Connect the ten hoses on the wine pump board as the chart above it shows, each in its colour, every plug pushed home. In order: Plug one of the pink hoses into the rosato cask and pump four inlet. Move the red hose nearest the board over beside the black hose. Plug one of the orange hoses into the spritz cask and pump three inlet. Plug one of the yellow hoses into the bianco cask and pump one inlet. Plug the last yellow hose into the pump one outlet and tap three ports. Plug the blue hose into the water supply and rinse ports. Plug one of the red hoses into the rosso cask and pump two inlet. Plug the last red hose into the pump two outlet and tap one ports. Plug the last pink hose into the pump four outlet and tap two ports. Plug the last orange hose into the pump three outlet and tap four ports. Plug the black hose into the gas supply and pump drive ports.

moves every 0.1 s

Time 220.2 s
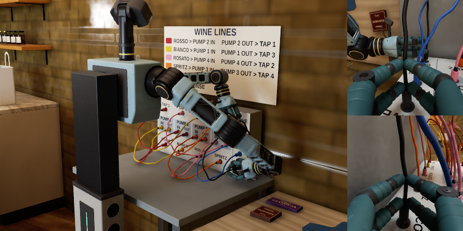C512 R565653671435534568474406522000t519493632i519509632m481509631r481490631e552591599 L564603672526593475440536571000t519506632i519491632m481492631r481511632e483559721

Rt499510496
Rt499511495i500486494m500489495r500512495
R508501509500501500500i500485493m500488494r500514494
R506500508t500512494i500484492m500486493r500515493
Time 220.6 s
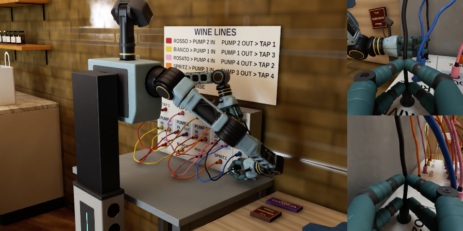C512 R567653673435534568474406522000t519493632i519509632m481508631r481490631e552591601 L566603674526593475439536571000t519505631i519493632m481493631r481512632e483559720

Rt500511495i500486494m500488495r500513495
Rt500509496i500489495m500492496r500510496
R505500507t500507497i500491496m500493497r500508497 L505502506t499495498i500509496m500506497r500490496
R502500504t499501498i500497498m500499499r500503498 L502501503t499501499i500502498m500500499r500495498
R500499500t499494499i500504499m500505500r500497500 L499499500500500500500t500508500i500494499m500494500r500502499
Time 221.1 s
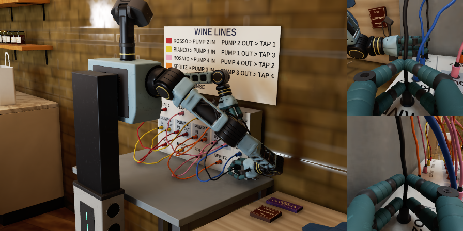C512 R567654673436534568474406522001t519492632i519509632m481509631r481489631e552591601 L566603674526593475439536571000t519505631i519493632m481493631r481512632e483559721

R498498496500500500500t499492499i500506499m500507500r500495500 L496497498t500510500i500491499m500492500r500504499
R498491487t500492499i500507500m500507500r500495500 L490490496t500510500i500492500m500491500r500504499
R499481476499499499500t500496500r500495500 L483482494500501500500t500505500m500495500r500504499
R498466469497498498500i500502500m500501500r500498500 L477477492500501501500r500502500e497489512
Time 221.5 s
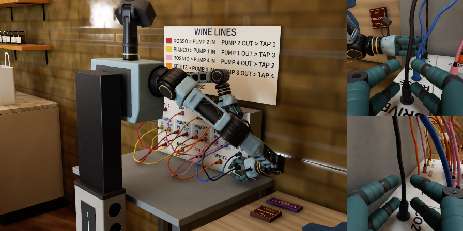C512 R568653671436534568474406523014t518485631i519514631m481515631r481485631e553588594 L565602674526593475439536571014t519515631i519486631m481485631r481515631e482558724

R497450469496497496500 L476478490501501502500r500501500e498489508
R496440472494496495500r500501500 L478482491r500499500
R497435475493495495500 L481486492501501503500
R496434476492495494500 L479488494501501503500
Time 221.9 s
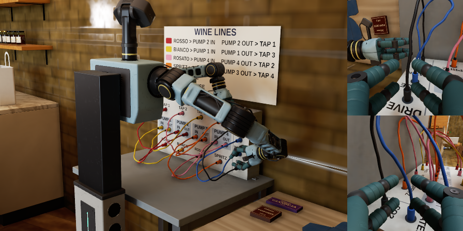C512 R567635660436542564468410528015t518484631i519515631m481516631r481484631e554575578 L557595671524594476439534572016t519516631i519485631m481484631r481516631e481555726

R493434475491496494500 L474489497501500504500
R487440473490498491500t500488500i500512500m500512500r500488500 L462490502502499504500t500512500i500488500m500488500r500512500
R480452472488500489500t500478500i500523500m500523500r500477500 L448493509503498505500t500522500i500477500m500478500r500522500
R475468473487501488500i500521500m500521500r500479500 L437497516504497505500r500521500
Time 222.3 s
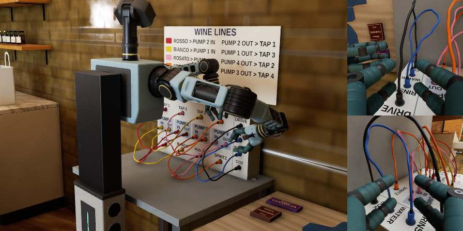C512 R565616651439556557458417537034t518474632i519524631m481524631r481476632e551556566 L547592671520595478437530572035t519526632i519476632m481475631r481524631e478555732

R472484477486503487500 L432502522504497505500
R471495480486504488500e479459482 L431505525504497505500e469503539
R472502481486505487500 L432507526504497505500
R473503481487505488500 L432507526504496506500i500499500
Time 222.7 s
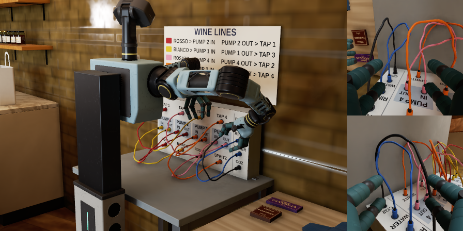C512 R556613644451572549449431552059t518462631i519538631m481538631r481462631e544540560 L525593678517597483433525570060t519538631i519462631m481463631r481538631e468556745

R472504481486504488500 L431507526505496507500m500499500
R473502481485503490500t500488500i500512500m500512500r500488500 L431506526504496510500t500512500i500488500m500488500r500512500
R474502481483502492500t500476500i500524500m500524500r500476500 L431506527504496512500t500524500i500477500m500476500r500524500
R476501481482501494500t500474500i500526500m500526500r500474500 L432506528503496516500t500526500i500474500m500473500r500526500
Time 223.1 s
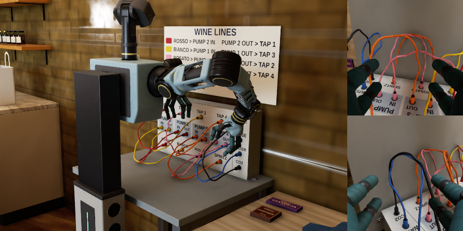C512 R548614637463585538444448564080t518451632i519547632m481547632r481453632e537529557 L503595687510599488429516568080t519549632i519453632m481453632r481547631e455558755

R477500480480500497500r500481499 L434506529503495519500
R478499480478499499500 L435505529502494522500
R479498480477499501500 L435505529502493523500e459493517
R479498480477499502500 L435505529501493524500e454489517
